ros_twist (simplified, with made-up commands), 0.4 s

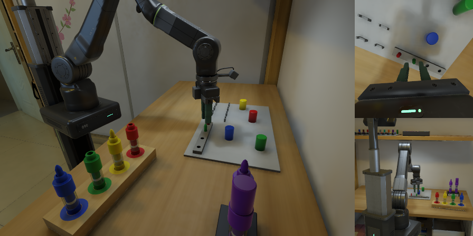R 649 127 73, 1 0 -100, 73 -68 0, 27. Base. Camera 934 -409 370, -55 71 -44, 81 59 -5

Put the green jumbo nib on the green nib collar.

twist: {linear: {x: -0.001, y: -0.004, z: -0.001}, angular: {x: 0.00, y: 0.00, z: 0.00}}
gripper: {position: 0.027}
cmd_vel: {linear: {x: 0.000, y: 0.000}, angular: {z: 0.000}}
